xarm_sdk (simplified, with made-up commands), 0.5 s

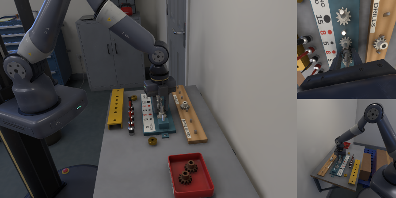R 513 180 37, 0 0 -100, 74 68 -1, 33. Base. Camera 815 -479 502, -41 76 -50, 90 44 -7
arm.set_servo_cartesian([512.9, 180.4, 37.3, -179.7, 0.0, 132.5])
arm.set_gripper_position(258)
base.move(0.0, 0.0, 0.0)

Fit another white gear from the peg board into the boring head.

arm.set_servo_cartesian([515.2, 182.6, 75.2, -179.7, -0.1, 132.5])
arm.set_gripper_position(262)
base.move(0.1, 0.0, 0.0)
